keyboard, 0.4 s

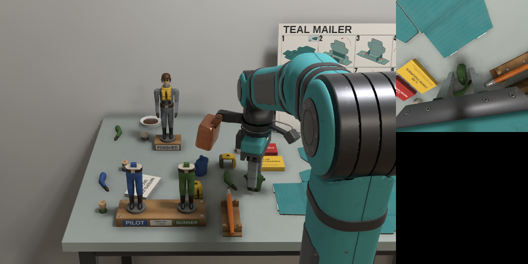R 131 686 1080, 0 100 0, -32 0 -95, 36. Base. Camera 718, 0 46 89, 100 0 0

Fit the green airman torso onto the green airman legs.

> x36
